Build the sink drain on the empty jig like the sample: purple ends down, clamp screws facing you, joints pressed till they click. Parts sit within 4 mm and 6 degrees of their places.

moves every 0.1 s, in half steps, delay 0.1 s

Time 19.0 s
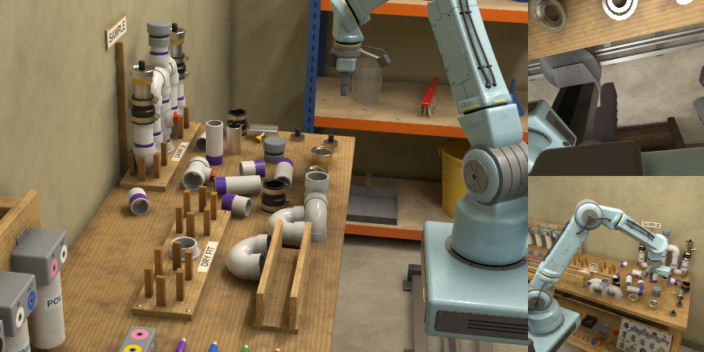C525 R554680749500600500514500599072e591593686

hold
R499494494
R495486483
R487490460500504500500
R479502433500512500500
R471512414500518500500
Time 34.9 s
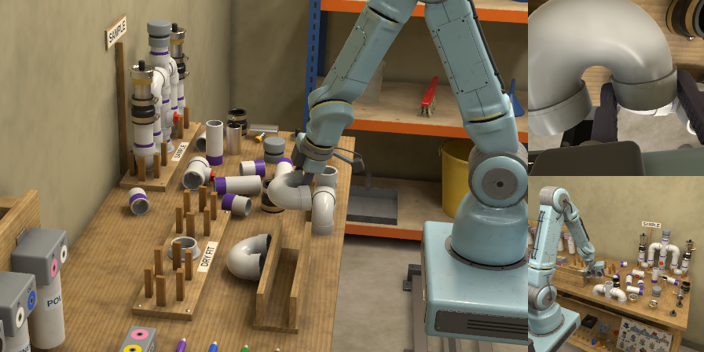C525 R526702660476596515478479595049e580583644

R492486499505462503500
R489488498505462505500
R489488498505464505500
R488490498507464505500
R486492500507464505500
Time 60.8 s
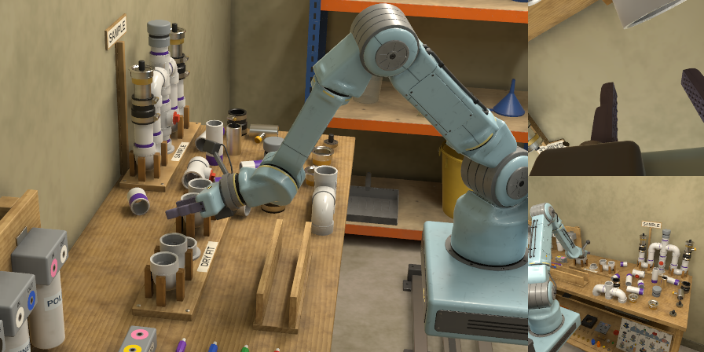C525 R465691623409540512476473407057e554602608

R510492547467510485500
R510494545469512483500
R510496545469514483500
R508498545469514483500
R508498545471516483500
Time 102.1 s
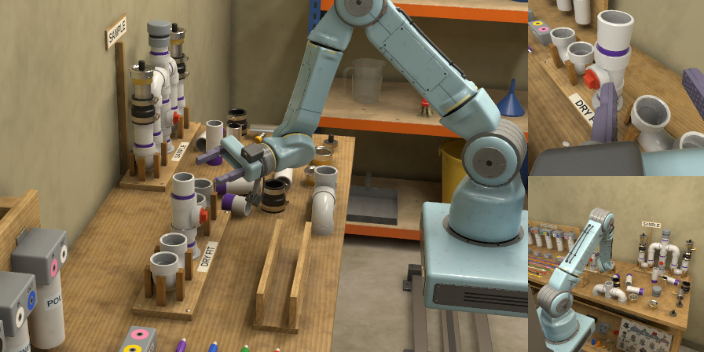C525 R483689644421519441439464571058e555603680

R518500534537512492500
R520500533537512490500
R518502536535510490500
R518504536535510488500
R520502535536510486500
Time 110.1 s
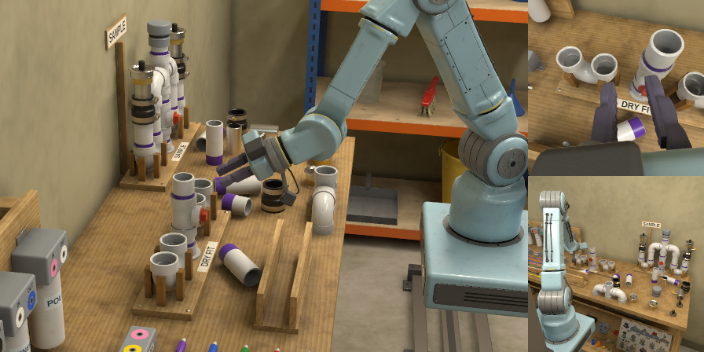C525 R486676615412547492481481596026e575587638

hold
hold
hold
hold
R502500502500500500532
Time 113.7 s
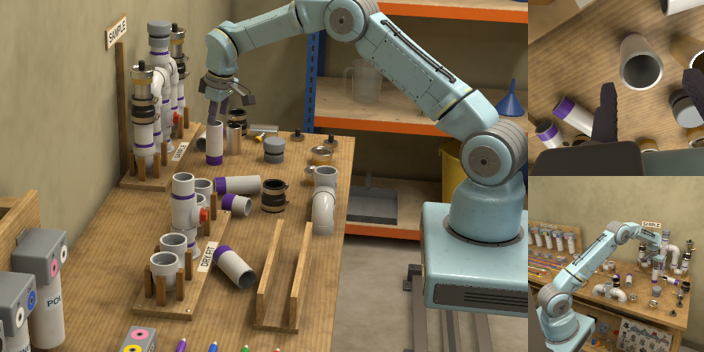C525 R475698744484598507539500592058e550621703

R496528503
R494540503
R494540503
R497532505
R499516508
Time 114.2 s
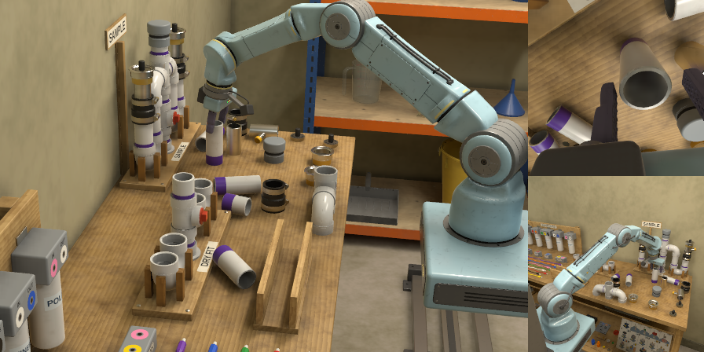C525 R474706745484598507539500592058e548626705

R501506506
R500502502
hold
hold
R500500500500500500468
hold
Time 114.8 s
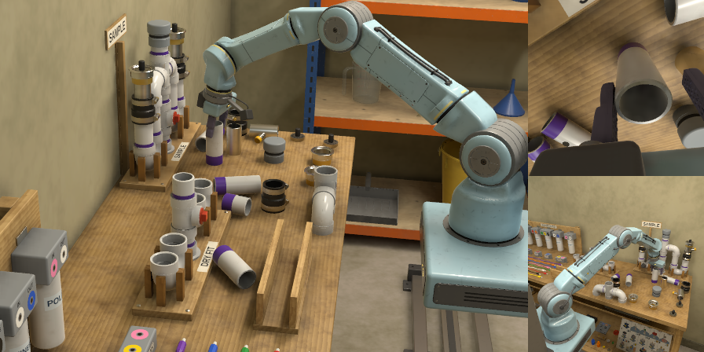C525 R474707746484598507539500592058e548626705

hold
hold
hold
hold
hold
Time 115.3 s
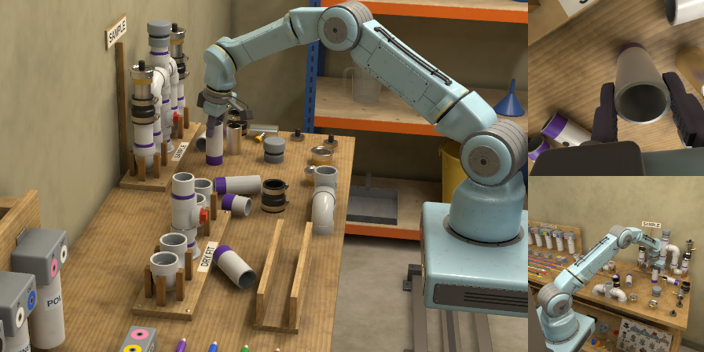C525 R474707746484598507539500592040e548626705

hold
R500482500
R500448500
R511424492
R526422473
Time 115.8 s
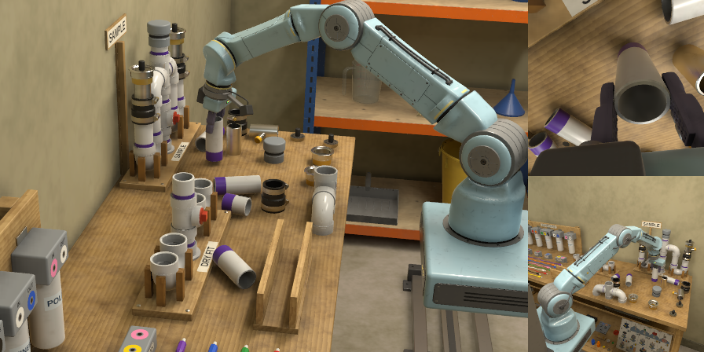C525 R474700745484598507539500592040e550621703

R547438454500498498500
R564460437500496498500
R575480427500494500500
R578488422500494500500
R571490417
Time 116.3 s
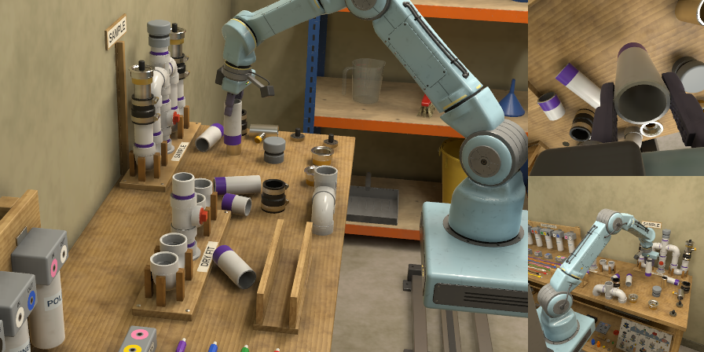C525 R490688730483598507536500593040e565600692

R560490411500496498500
R549488403500494498500
R538488398500494500500
R527488394500494500500
R518488391500494498500
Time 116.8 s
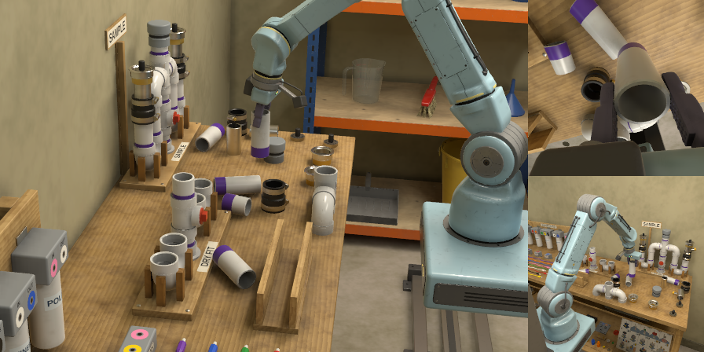C525 R504685704483598506532500595040e576588677

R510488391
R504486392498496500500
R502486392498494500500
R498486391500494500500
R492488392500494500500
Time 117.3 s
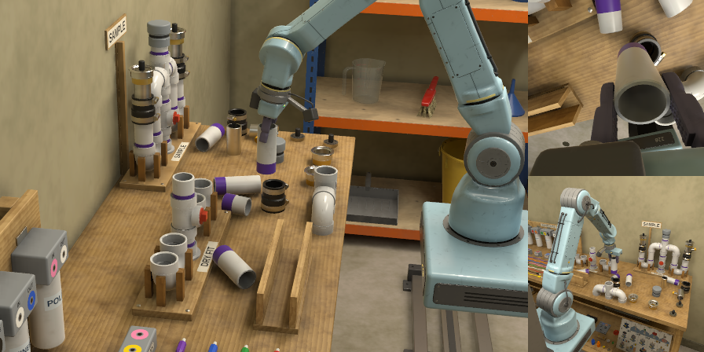C525 R506682674483599505527500596040e580583664

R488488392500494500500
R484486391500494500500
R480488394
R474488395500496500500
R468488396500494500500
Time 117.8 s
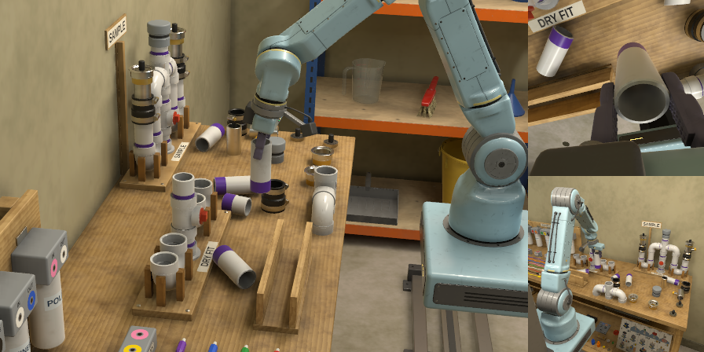C525 R502678644483598504523500597040e577585653

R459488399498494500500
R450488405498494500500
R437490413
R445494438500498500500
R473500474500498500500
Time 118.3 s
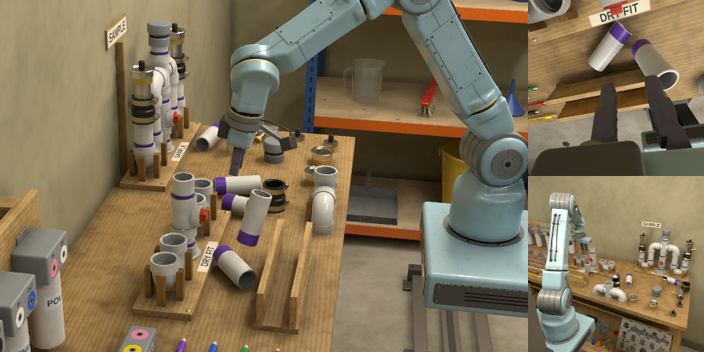C525 R488675619483599503518500598026e565593643

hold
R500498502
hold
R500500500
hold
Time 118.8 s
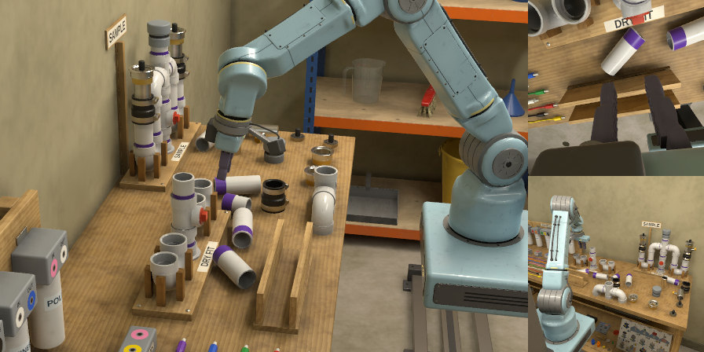C525 R486675617483599503518500598026e565593642

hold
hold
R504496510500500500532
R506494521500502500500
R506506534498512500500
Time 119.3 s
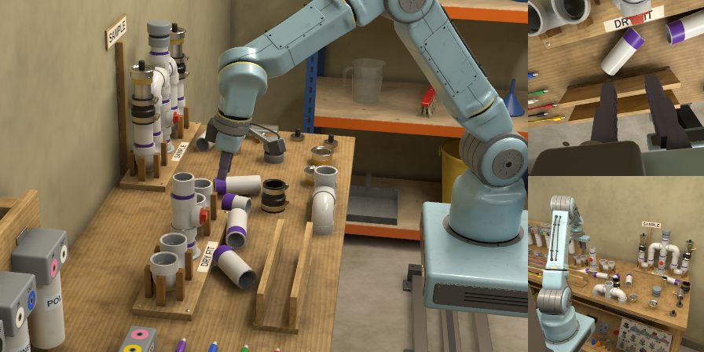C525 R487674618483599503518500598028e566592643

R505524540496522501500
R503530542494530503500
R503530542493534505500
R503528540492534503500
R502526538492534503500
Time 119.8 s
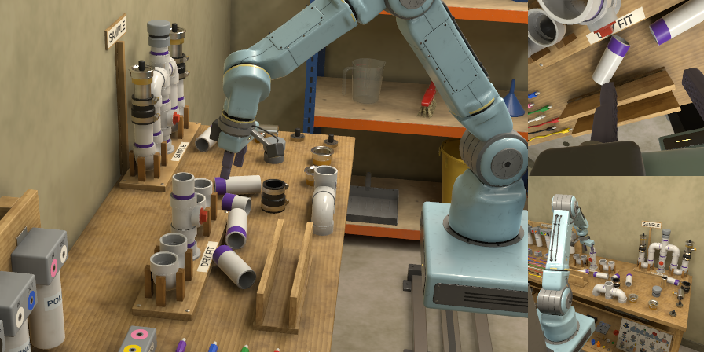C525 R488681629481598503541505591058e566592646

R502526536492534503500
R504524536492536503500
R504526536492536501500
R502524536492534503500
R502524534492534503500
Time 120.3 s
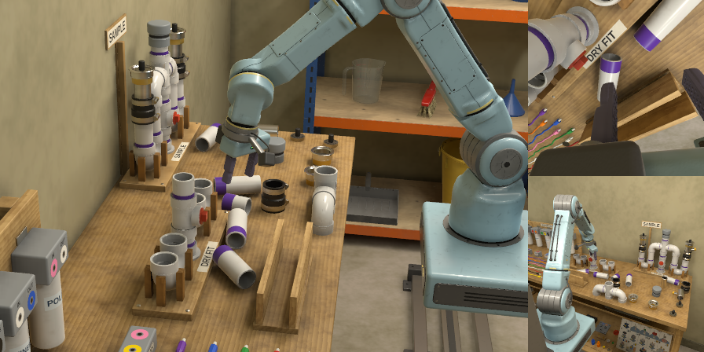C525 R489688639480598502569513572058e565592648

R504524534492534503500
R504526534492534501500
R502526534492534501500
R502526534490534504500
R502528534490534504500
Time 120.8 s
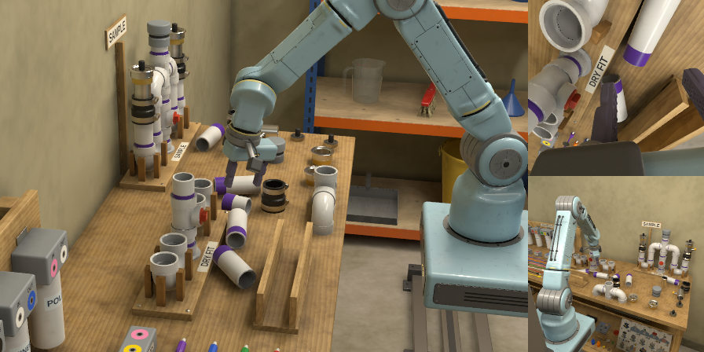C525 R489695649477597501587520545058e563593650

R502528536492534501500
R500530535492534501500
R502532536490534504500
R502536538490534504500
R500536535492528501500
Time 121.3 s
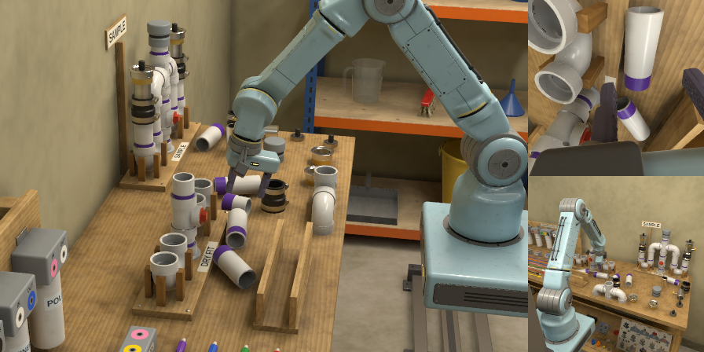C525 R490703659475597501596525512058e559596653

R499536529494520501500
R497534521496512501500
R496528513
R497516507
hold
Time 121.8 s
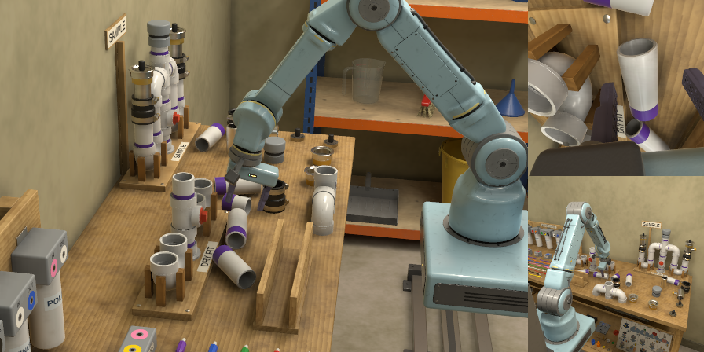C525 R489712665475597500597525498058e554601657

R500500500
hold
R500502500
R498512500
R494526501
R490538500
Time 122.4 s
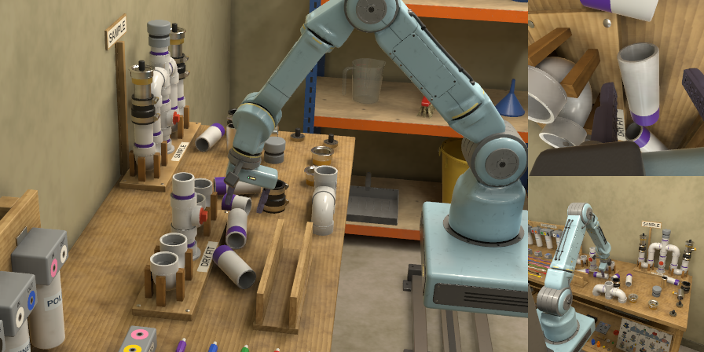C525 R489714665475597500597525498058e552602657

R490540500
R494532499
R502518500
hold
hold
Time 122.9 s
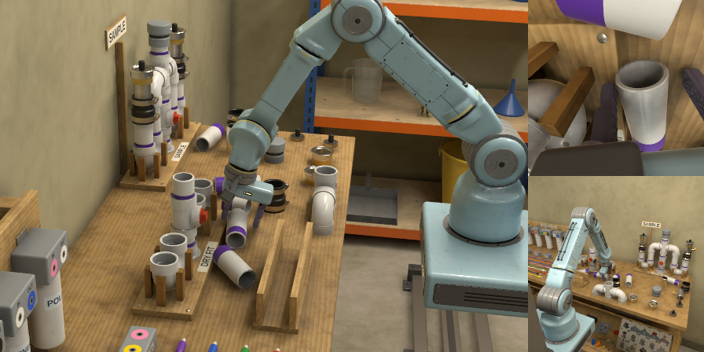C525 R487722665475597500597525498058e547607658

R500500500
hold
R500500500500500500468
hold
hold
hold
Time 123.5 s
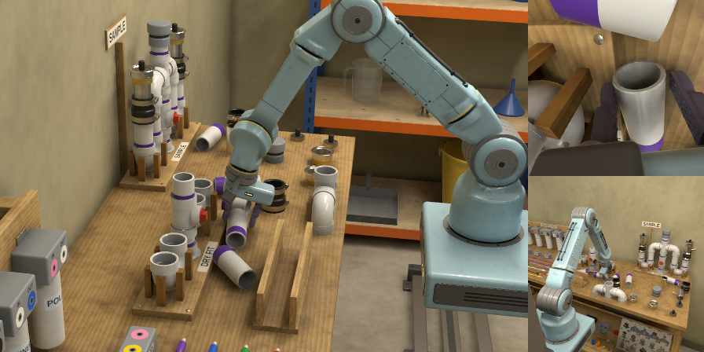C525 R487722665475597500597525498041e547607658

hold
hold
R498494500
R498466500
R498432500
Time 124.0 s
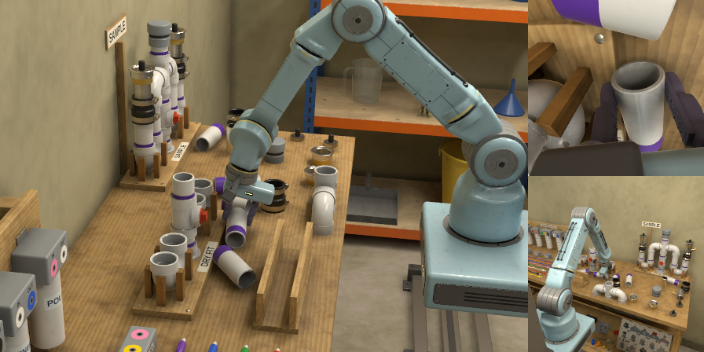C525 R487719665475597500597525499040e549605658

R502410498500498502500
R501404496501494506500
R510422486502484512500
R520446474505476519500
R525464467508472523500
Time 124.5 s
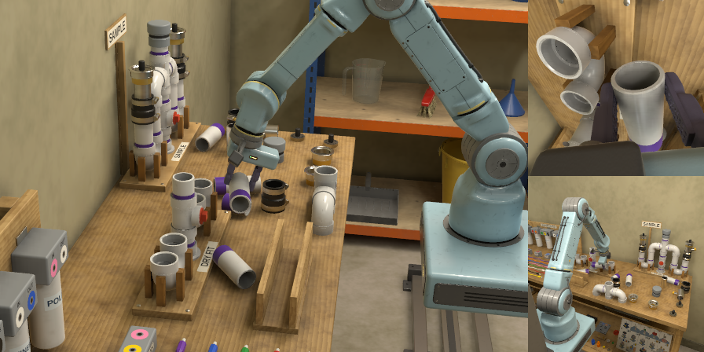C525 R489698662466594499593534510040e564592656

R528474461508472523500
R526482459510472523500
R521484458510472523500
R513484455512474522500
R505484455512476524500
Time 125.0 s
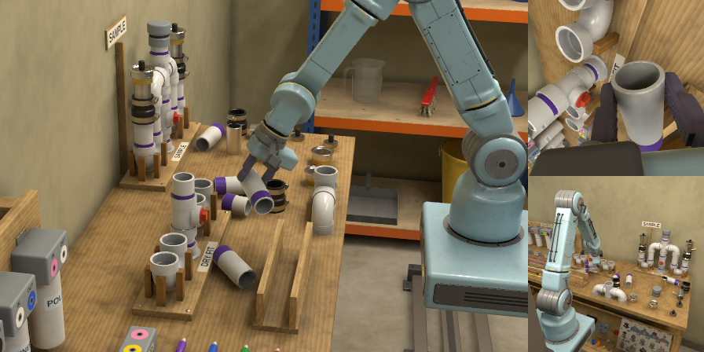C525 R495692651447585496578551537040e574586655

R500482451514476526500
R496482454516476524500
R492482455516476524500
R489482457516478526500e507500458
R487482458518480525500
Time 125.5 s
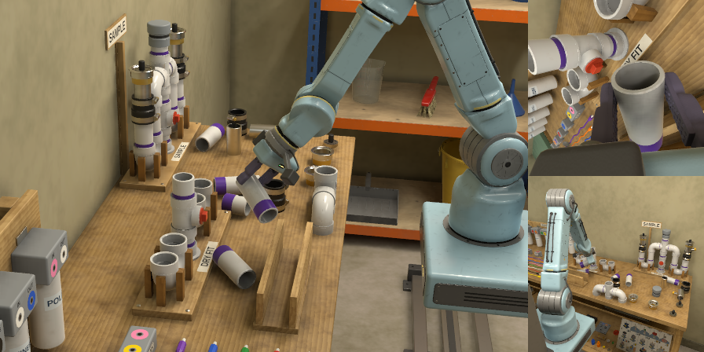C525 R494687638429570494553559561040e577585646

R487482456518480525500
R487482460518480525500
R485482460520482525500
R483482458522484525500
R483482458522484525500
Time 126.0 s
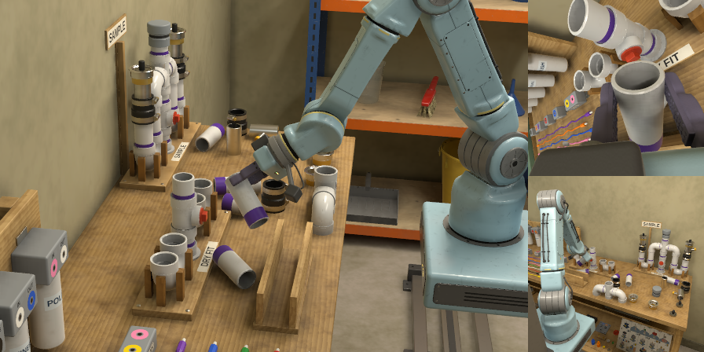C525 R490682626416553492527554579040e577587635

R481482459520486525500
R479482459523486527500
R477482459525486526500
R473482462523488527500
R469482463523490527500
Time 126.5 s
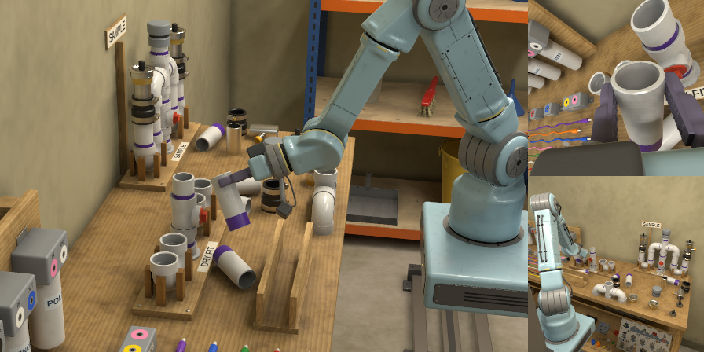C525 R483677615406533490504539592040e575592625

R468484465525492526500
R464484465525494526500
R458484468525494526500
R453486471527494526500
R451492476525496526500
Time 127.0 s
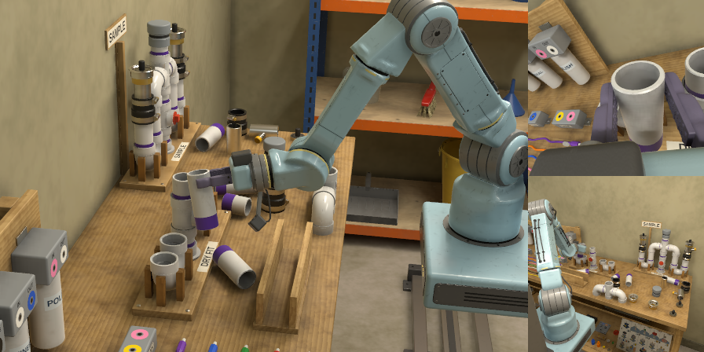C525 R472673606401512489490514599040e569600614

R454504477520498523500
R460514480517498517500
R473524486
R487528494503500504500
R496518499
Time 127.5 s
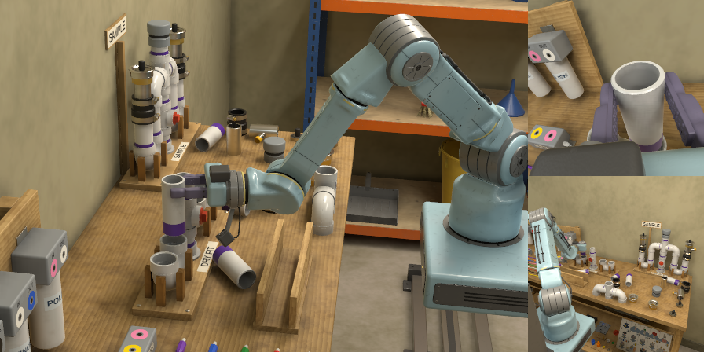C525 R463677602401500488488500599040e562611607

hold
hold
hold
R502504502
R503508504
R501512504
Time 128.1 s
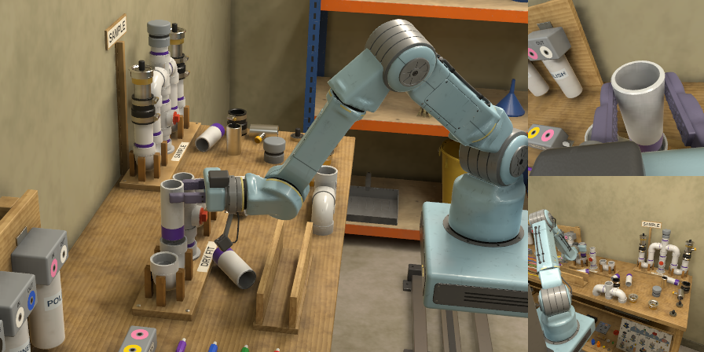C525 R463678602401500488488500599040e561612606

R500512502e496512490
R500514500
R500516498
R498518500
R500518500
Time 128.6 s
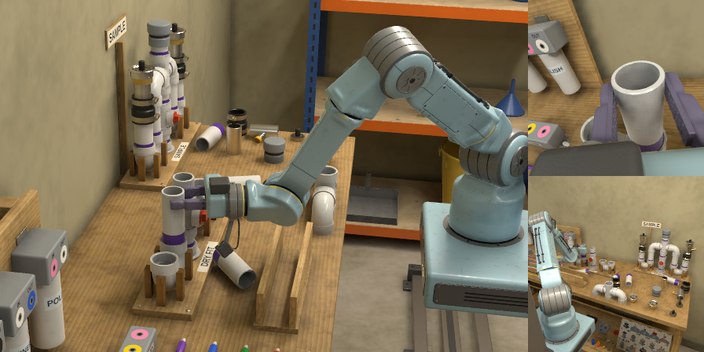C525 R463682602401500488488500599040e559615604

R500518500500500498500
R500520500499500496500
R500524500499500494500
R500532500499500492500
R500538500496500490500
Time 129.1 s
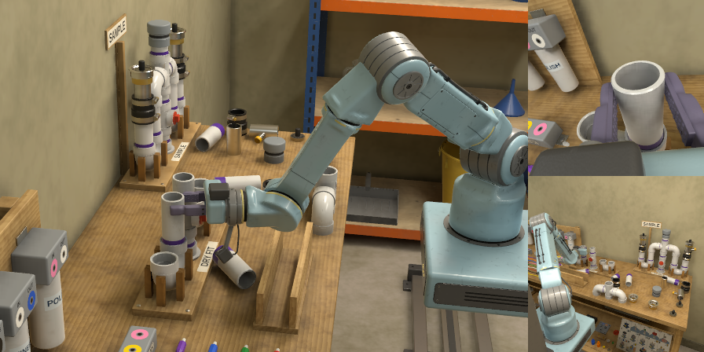C525 R463684602401500488488500599040e558617604

R500540498496500488500
hold
hold
R500528500499500492500
R500514500499500496500
R500508500500500498500
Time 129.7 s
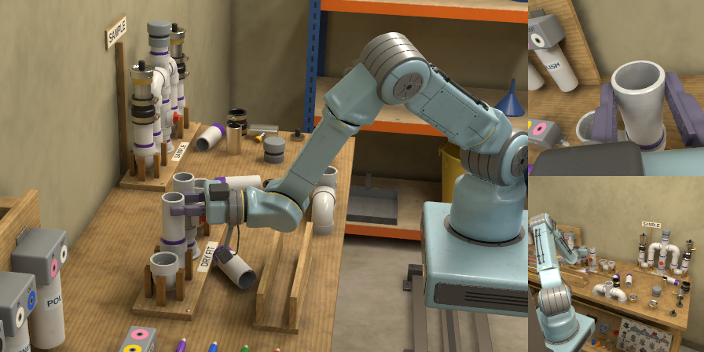C525 R463684603401500488488500599040e558617604

R500502500500500500500
hold
hold
R500502500500500500518
hold
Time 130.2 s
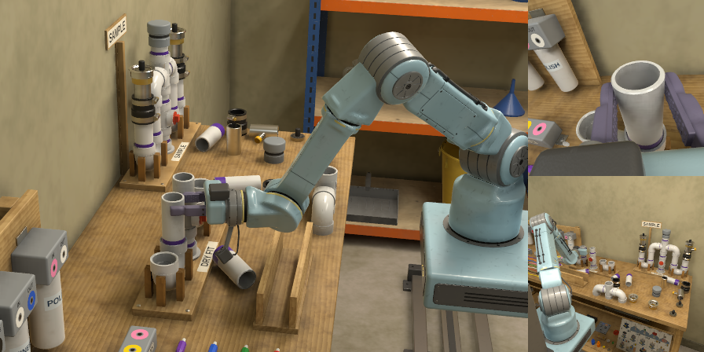C525 R463685603401500488488500599042e558616604

hold
R500500500
hold
R500498498
R499492496
R501472496498500498500
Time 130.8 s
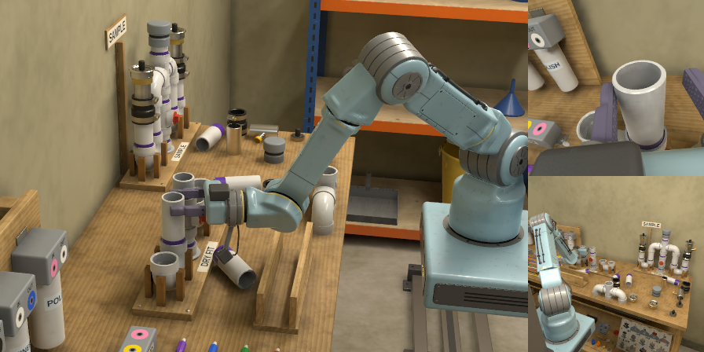C525 R463684602401500488488500599058e559616604

R502454498495498495500
R502454500488494486500
R502466500480492477500
R504472501477490471500
R511474502479490469500
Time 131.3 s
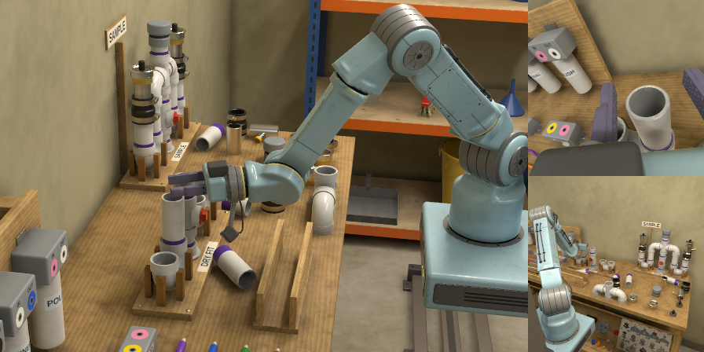C525 R464674602403514482484516597058e564603614

R515478506481492469500
R519480507481492469500
R524486508480492467500
R528492510482494466500
R532498511486496466500
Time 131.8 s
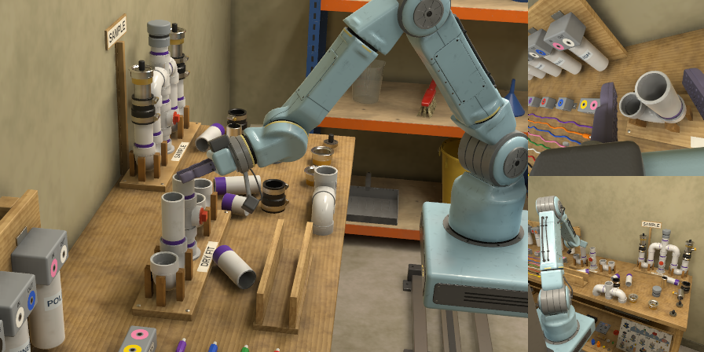C525 R470669604412537471486539591058e570592631

R535504512488496464500
R533512513488496462500
R528522512489498461500
R524532508494502463500
R519536507498504462500
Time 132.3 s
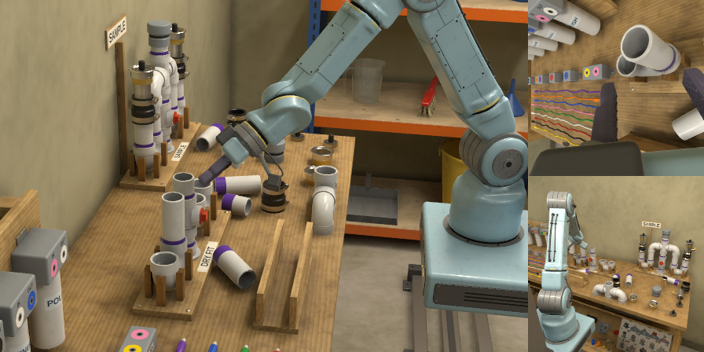C525 R478674607430562465501550586058e571588647

R517540505500506464500
R513540508502510463500
R513540504506512464500
R511542506511516466500
R511542504513518467500
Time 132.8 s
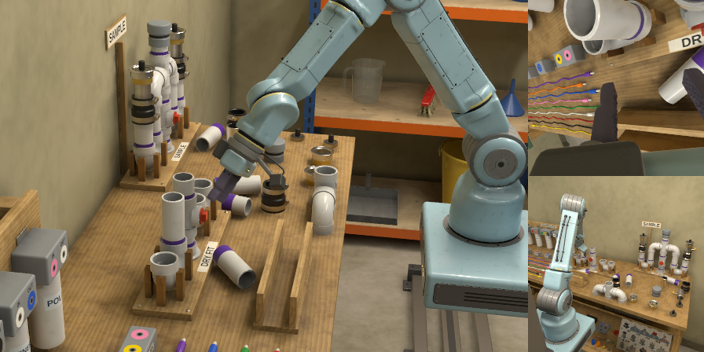C525 R482685608452583474527543586058e563593653

R509540507513520469500
R507538507513522471500
R507536505516524475500e476522465
R507536505518526477500
R507534507519526479500
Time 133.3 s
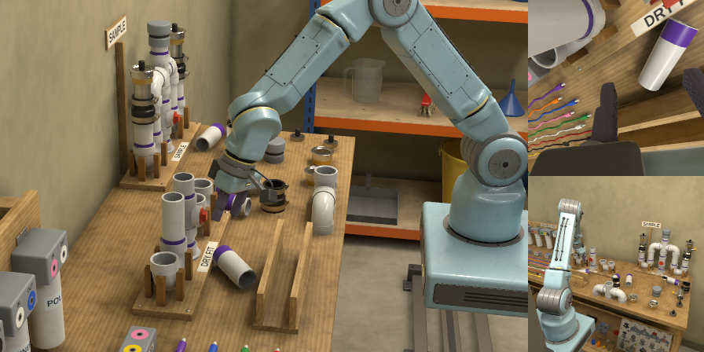C525 R485695610472596495554520582058e557599644

R507534507517526481500
R507532507517528483500
R505532507519530483500
R505532505520530485500
R505532505520530487500
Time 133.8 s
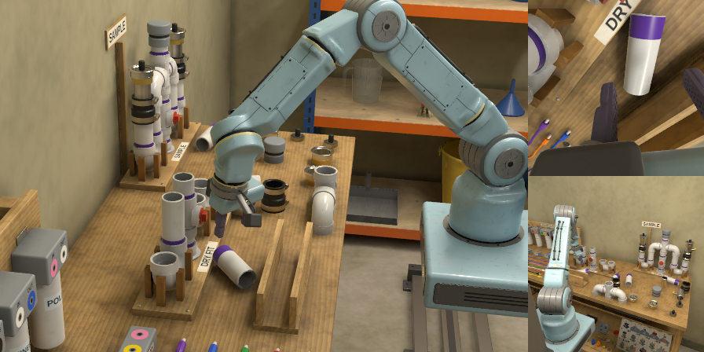C525 R486704612490598517576497565058e551607633

R507530505520530488500
R507532503516526489500
R505532503513520492500
R503532504
R502530502
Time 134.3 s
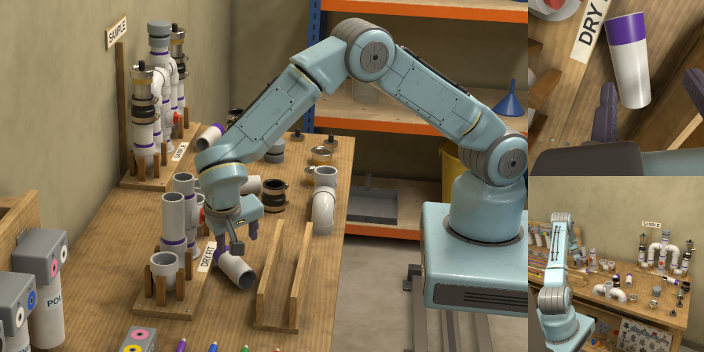C525 R488712613503595531586482547058e546616625

R500518500500500500500
hold
hold
hold
R500516500498502500500
R500530500
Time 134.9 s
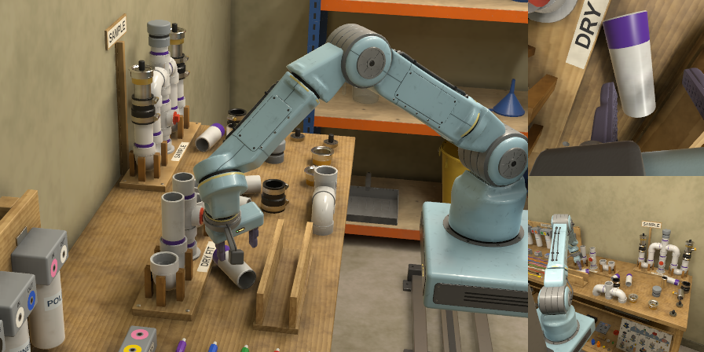C525 R488715613503595531587482547058e545618624

R498538500498502498500
R500538500
R505530503
R507516503
hold
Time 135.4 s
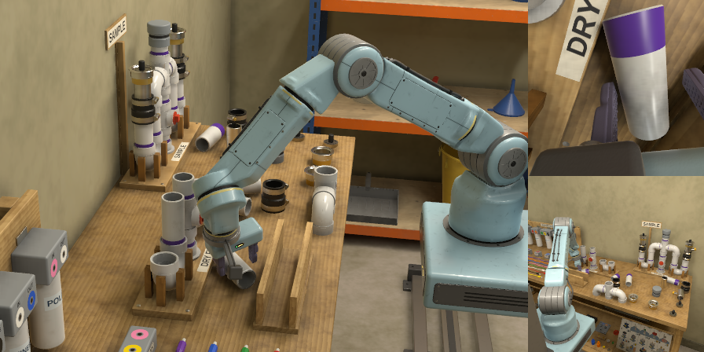C525 R488724613504596529587482546058e542622624

R502502502
hold
hold
R500500500500500500468
hold
